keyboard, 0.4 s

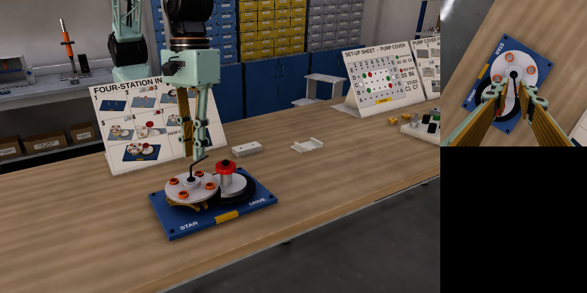R -87 332 698, -5 99 -12, -76 4 65, 24. Camera 494, -3 43 90, 100 6 0

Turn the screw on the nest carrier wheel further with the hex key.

> a2 f6 q12 j2
